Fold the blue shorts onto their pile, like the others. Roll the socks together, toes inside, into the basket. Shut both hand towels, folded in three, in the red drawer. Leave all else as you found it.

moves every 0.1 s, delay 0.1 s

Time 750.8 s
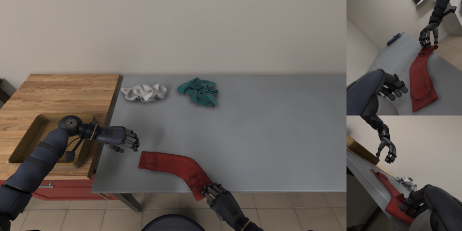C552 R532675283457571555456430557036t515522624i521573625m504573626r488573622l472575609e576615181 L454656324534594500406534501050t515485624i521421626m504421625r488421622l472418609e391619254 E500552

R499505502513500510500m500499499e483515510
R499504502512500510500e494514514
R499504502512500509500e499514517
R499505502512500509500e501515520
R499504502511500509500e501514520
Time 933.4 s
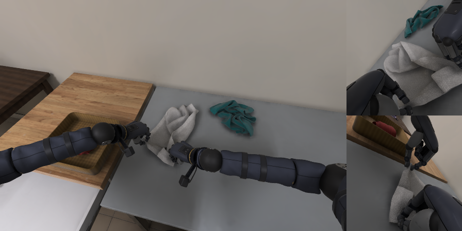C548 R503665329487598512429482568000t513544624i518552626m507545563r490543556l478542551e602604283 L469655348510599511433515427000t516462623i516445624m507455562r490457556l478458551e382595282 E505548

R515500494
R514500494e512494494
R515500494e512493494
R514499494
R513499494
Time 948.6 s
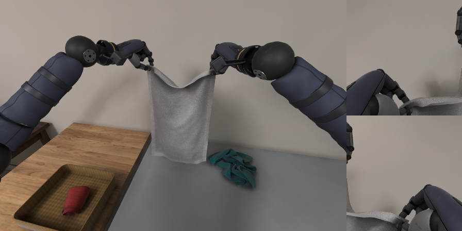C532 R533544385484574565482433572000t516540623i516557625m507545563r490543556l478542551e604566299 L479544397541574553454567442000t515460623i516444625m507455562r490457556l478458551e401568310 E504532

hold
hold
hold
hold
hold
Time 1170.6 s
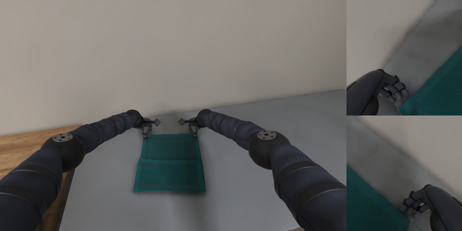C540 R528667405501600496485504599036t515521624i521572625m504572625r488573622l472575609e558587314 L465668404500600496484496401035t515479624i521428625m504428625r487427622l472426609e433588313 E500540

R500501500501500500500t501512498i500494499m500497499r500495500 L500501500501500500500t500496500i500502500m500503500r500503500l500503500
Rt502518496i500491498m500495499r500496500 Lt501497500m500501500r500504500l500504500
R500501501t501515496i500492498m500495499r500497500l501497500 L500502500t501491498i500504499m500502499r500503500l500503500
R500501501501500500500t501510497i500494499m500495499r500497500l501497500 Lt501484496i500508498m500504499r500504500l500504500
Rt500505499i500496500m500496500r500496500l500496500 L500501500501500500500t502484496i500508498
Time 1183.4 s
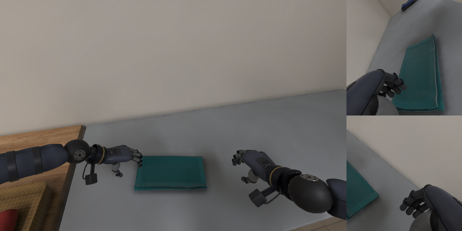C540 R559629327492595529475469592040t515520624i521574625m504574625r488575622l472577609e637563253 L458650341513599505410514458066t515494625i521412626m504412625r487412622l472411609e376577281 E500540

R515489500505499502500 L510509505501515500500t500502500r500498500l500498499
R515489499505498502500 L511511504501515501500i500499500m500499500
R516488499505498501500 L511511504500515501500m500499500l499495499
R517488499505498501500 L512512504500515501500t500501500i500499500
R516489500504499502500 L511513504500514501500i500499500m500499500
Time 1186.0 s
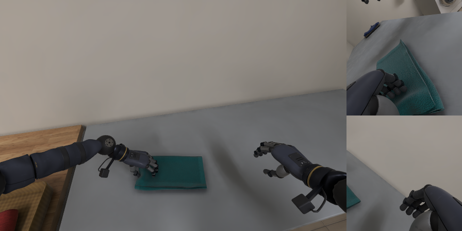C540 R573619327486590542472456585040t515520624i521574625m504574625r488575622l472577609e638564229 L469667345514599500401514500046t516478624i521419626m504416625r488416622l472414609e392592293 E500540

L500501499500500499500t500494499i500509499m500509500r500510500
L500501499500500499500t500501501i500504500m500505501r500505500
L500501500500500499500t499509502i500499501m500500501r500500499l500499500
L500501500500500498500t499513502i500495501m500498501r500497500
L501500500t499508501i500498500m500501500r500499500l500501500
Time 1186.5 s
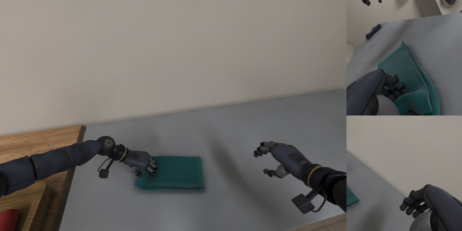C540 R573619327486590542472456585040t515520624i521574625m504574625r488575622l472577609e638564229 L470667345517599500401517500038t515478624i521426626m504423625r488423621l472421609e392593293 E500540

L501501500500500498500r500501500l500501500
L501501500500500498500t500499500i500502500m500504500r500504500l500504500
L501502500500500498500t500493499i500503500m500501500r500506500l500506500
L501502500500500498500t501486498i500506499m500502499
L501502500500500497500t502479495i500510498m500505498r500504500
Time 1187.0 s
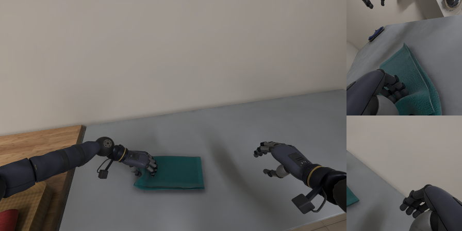C540 R573619327486590542472456585040t515520624i521574625m504574625r488575622l472577609e638564230 L470667345520598500402520500033t515475623i521428625m504426625r488428622l472427609e392594292 E500540

L501501500500500497500t502482495i500510498m500506499r500503500l500502500
L500500500500500497500t501487496i500509498m500506499r500504500l500503500
L500500500500500497500i500508499m500505500r500504500l500504500
L500501500500500497500t501493499i500508499r500504500
L501501500500500497500t501492498i500508498m501504499r500503500l500503500
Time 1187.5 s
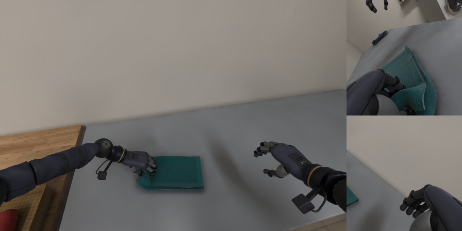C540 R573619327486590542472456585040t515520624i521574625m504574625r488575622l472577609e638564229 L471667345526597500403526500013t516461621i521434625m504432624r488433622l472432609e392597290 E500540

Lt501491497i500509498m501505499r500504500l500503500
L500501500t501492497l500503500
Lt500493498
Lt501491497i499509497m500504499r500503500l501502500
Lt501490497i499510498m500505499
hold
Lt501489496i500510497l500501500
Lt501488496i500511497m500505499r500503499l500501500
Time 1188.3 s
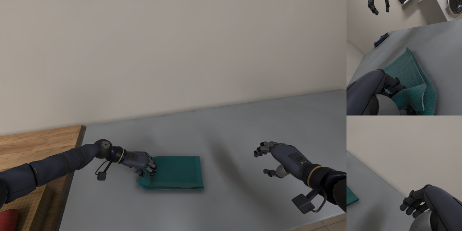C540 R573619328486590542472456585040t515520624i521574625m504574625r488575622l472577609e638564230 L471667345528596500404528500010t516461622i521436625m504435625r487438622l473438609e392597290 E500540

Ll500501500
Ll500501500
Lt501488496m500506499r500503499l500501500
Lm500506498l500501500
Lt501487495i499512496r500504500l500501500
Ll500501500
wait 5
L499499500
L500496500
L500491501
L501487501
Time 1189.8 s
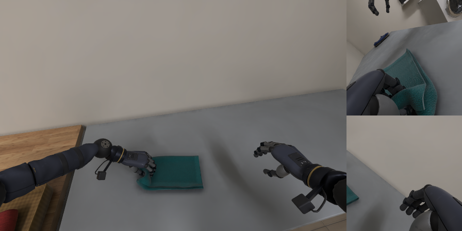C540 R573619327486590542472456585040t515520624i521574625m504574625r488575622l472577609e638564229 L471665345528596500404528500010t516461622i520436625m504436625r487439623l473439609e392596290 E500540

L501485500
L501485499
L501484500
L501486500e496490502
L501489500
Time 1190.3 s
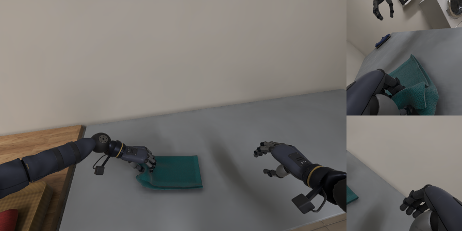C540 R573619327486590542472456585040t515520624i521574625m504574625r488575622l472577609e638564229 L472657345527596500404527500010t516461622i520436625m504436625r487439623l473439609e389592290 E500540

L501492500
L500496500
hold
hold
hold
hold
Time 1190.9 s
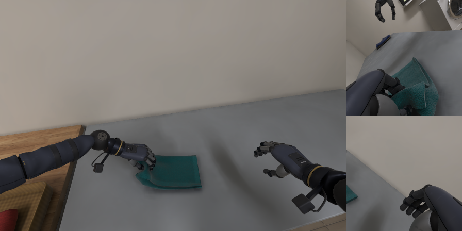C540 R573619327486590542472456585040t515520624i521574625m504574625r488575622l472577609e638564229 L472655345528596500404528500010t516461622i520436625m504436625r487439623l473439609e389591290 E500540

hold
L501499500
L502493500
L504486500
L505480500500500501500
L507475500
L509471500500500501500
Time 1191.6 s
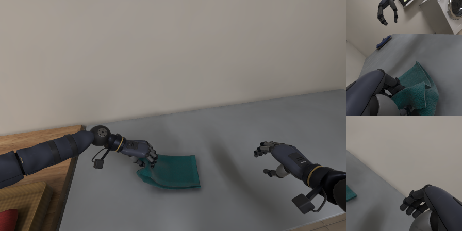C540 R573619327486590542472456585040t515520624i521574625m504574625r488575622l472577609e638564229 L475647345527596500404527500010t516461622i520436625m504436625r487439623l473439609e388587292 E500540

L510468500500500502500e499481507
L511467500e500479508
L513467500500499501500
L515469500500499501500
L517469500500499501500
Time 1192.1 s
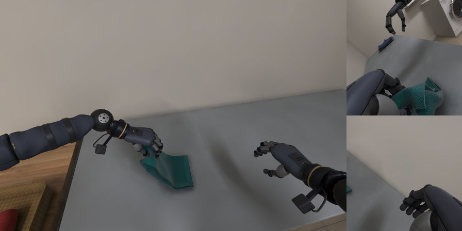C540 R573619327486590542472456585040t515520624i521574625m504574625r488575622l472577609e638564229 L481629345524597500403524499010t516461622i520436625m504436625r487439623l473439609e389577296 E500540

L517468500499499501500
L516468500500499502500
L513468500500498501500e504478507
L508468500500497501500e503479505
L502466501500494500500e498482500
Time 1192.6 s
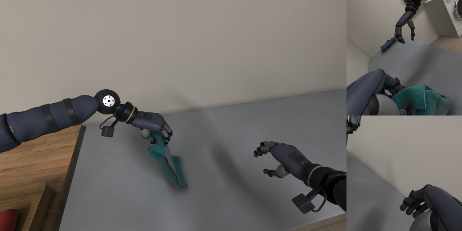C540 R573619327486590542472456585040t515520624i521574625m504574625r488575622l472577609e638564229 L488612345521598501402521496010t516461622i520436625m504436625r487439623l473439609e391567300 E500540

L498465503500490498500e494482496
L496466505500488497500e491483494
L495469506501488497500e491483492
L493474506501488497500
L489477504501487498500
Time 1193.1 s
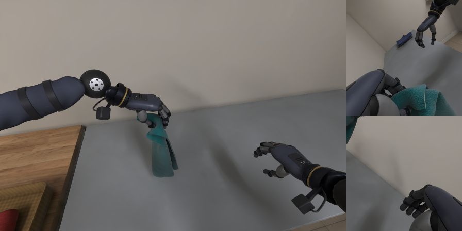C540 R573619327486590542472456585040t515520624i521574625m504574625r488575622l472577609e638564229 L487594348525597506406526476009t515461622i520436625m504436625r487440623l473439609e387558296 E500540

L484480503501487498500
L480482502501487497500
L479485502501487497500
L479488501501489498500
L482492501501491499500
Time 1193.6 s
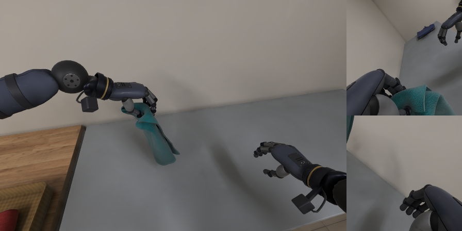C540 R573619327486590542472456585040t515520624i521574625m504574625r488575622l472577609e638564229 L476585350527595514416530455009t514461622i520437625m504436625r487440623l473439609e379554287 E500540

L486496500500493499500
L492498500
hold
hold
hold
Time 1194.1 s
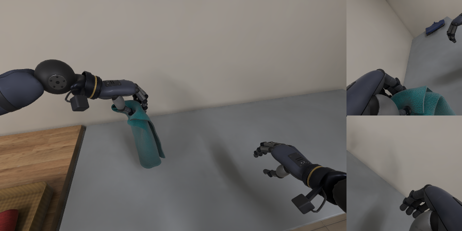C540 R573619327486590542472456585040t515520624i521574625m504574625r488575622l472577609e638564229 L472584350527595516419531450009t514461622i520437625m504436625r487440623l473439609e376553284 E500540

hold
hold
hold
hold
hold
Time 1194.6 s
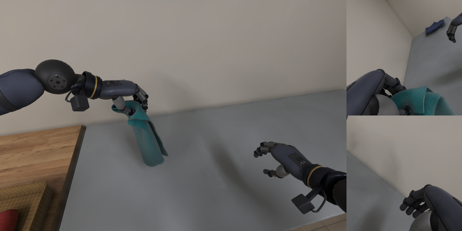C540 R573619327486590542472456585040t515520624i521574625m504574625r488575622l472577609e638564229 L472584350526595516419531450009t514461622i520437625m504436625r487440623l473439609e377553284 E500540

hold
hold
hold
hold
hold
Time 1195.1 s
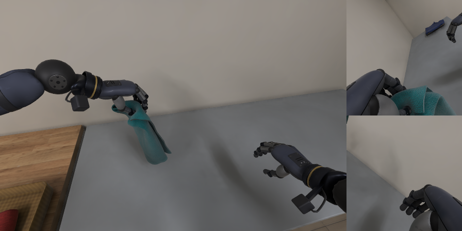C540 R573619327486590542472456585040t515520624i521574625m504574625r488575622l472577609e638564229 L472584350526595516419531450009t514461622i520437625m504436625r487440623l473439609e377553284 E500540

hold
hold
hold
hold
hold
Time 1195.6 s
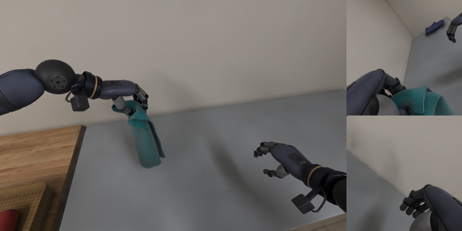C540 R573619327486590542472456585040t515520624i521574625m504574625r488575622l472577609e638564229 L472584350526595516419531450009t514461622i520437625m504436625r487440623l473439609e376553284 E500540

hold
hold
hold
hold
hold
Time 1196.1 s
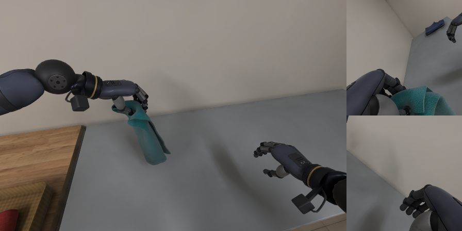C540 R573619327486590542472456585040t515520624i521574625m504574625r488575622l472577609e638564229 L472584350526595516419531450009t514461622i520437625m504436625r487440623l473439609e376553284 E500540

hold
hold
hold
hold
hold
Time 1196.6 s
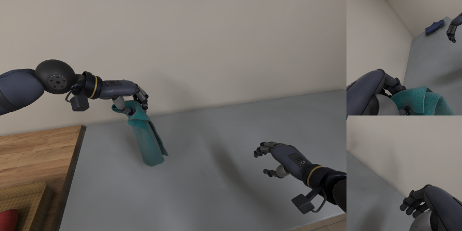C540 R573619327486590542472456585040t515520624i521574625m504574625r488575622l472577609e638564229 L472584350526595516419531450009t514461622i520437625m504436625r487440623l473439609e376553284 E500540

hold
hold
hold
hold
B500500505
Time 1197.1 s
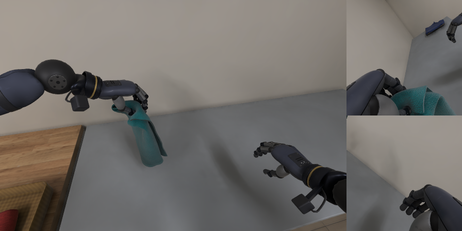C540 R573619327486590542472456585040t515520624i521574625m504574625r488575622l472577609e638564229 L472584350526595516419531450009t514461622i520437625m504436625r487440623l473439609e376553284 E500540

B500500515
B500500529
R498500500 L498500500 B500500542
B500500553
R498499501 B500500561
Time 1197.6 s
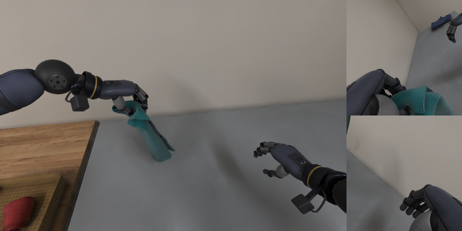C540 R573619327486590542473456585040t515520624i521574625m504574625r488575622l472577609e638564230 L472584350526595516419531450009t513461622i520437625m504436625r487440623l473439609e376553284 E500540

Li500511497 B500500568
R499500500 L499499499 B500500572
L499499499500499500500l500501500 B500500574
Lt504486495m500506498 B500500573
B500500569
